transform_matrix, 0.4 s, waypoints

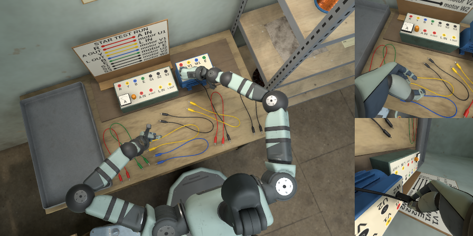R 694 -71 1008, 73 0 -68, 0 100 0, 0, tips 8 36 104, 14 43 105, 5 38 56, -8 35 50. L 425 151 1012, -7 -76 -65, -57 -51 65, 17, tips 12 -19 105, 13 -60 105, 6 -37 63, -9 -34 56. Base. Camera 180 129 2268, 23 -7 -97, -32 -95 0
right matrix: -0.678 -0.004 0.735 0.694 -0.002 1.000 0.004 -0.071 -0.735 0.001 -0.678 1.008; gripper: 0.000; thumb: 0.008 0.036 0.104; index: 0.014 0.043 0.105; middle: 0.005 0.038 0.056; ring: -0.008 0.035 0.050
left matrix: 0.819 -0.570 -0.066 0.425 -0.413 -0.507 -0.756 0.151 0.398 0.647 -0.651 1.012; gripper: 0.017; thumb: 0.012 -0.019 0.105; index: 0.013 -0.060 0.105; middle: 0.006 -0.037 0.063; ring: -0.009 -0.034 0.056
base: 0.000 0.000 0.000

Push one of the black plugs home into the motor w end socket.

right matrix: -0.679 -0.004 0.734 0.694 -0.003 1.000 0.002 -0.072 -0.734 -0.001 -0.679 1.007; gripper: 0.012; thumb: 0.013 0.023 0.104; index: 0.012 0.057 0.105; middle: 0.005 0.037 0.062; ring: -0.008 0.034 0.055
left matrix: 0.819 -0.569 -0.066 0.425 -0.414 -0.508 -0.755 0.150 0.397 0.646 -0.652 1.011; index: 0.013 -0.061 0.105; middle: 0.005 -0.037 0.063; ring: -0.009 -0.034 0.055
